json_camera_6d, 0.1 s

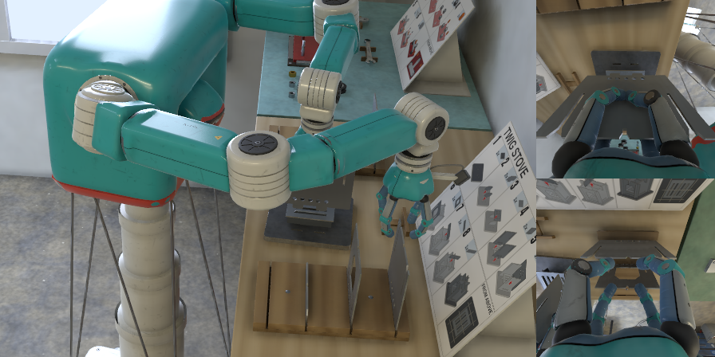R 233 81 1410, -5 83 56, -73 35 -59, 44, tips 0 -29 123, 29 0 123, 0 29 123, -28 0 123. L 87 -5 1578, -2 73 69, -79 41 -46, 1, tips 0 7 122, 8 0 122, 0 -7 122, -7 0 123. Base. Camera 1021, 5 -83 -55
{"right": {"position": [0.233, 0.081, 1.410], "rotation": [0.681, 0.438, -0.586, -0.730, 0.349, -0.587], "gripper": 0.044, "thumb": [0.000, -0.029, 0.123], "index": [0.029, 0.000, 0.123], "middle": [0.000, 0.029, 0.123], "ring": [-0.028, 0.000, 0.123]}, "left": {"position": [0.087, -0.005, 1.578], "rotation": [0.617, 0.549, -0.563, -0.787, 0.412, -0.460], "gripper": 0.001, "thumb": [0.000, 0.007, 0.122], "index": [0.008, 0.000, 0.122], "middle": [0.000, -0.007, 0.122], "ring": [-0.007, 0.000, 0.123]}, "base": [0.000, 0.000, 0.000]}

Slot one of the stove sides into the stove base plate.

{"right": {"position": [0.233, 0.080, 1.410], "rotation": [0.681, 0.438, -0.586, -0.730, 0.349, -0.587], "gripper": 0.044, "thumb": [0.000, -0.029, 0.123], "index": [0.029, 0.000, 0.123], "middle": [0.000, 0.029, 0.123], "ring": [-0.029, 0.000, 0.123]}, "left": {"position": [0.086, 0.008, 1.586], "rotation": [0.617, 0.545, -0.568, -0.787, 0.410, -0.461], "gripper": 0.000, "thumb": [0.000, -0.017, 0.103], "index": [-0.026, 0.000, 0.091], "middle": [0.000, 0.027, 0.090], "ring": [0.028, 0.000, 0.090]}, "base": [0.000, 0.000, 0.000]}
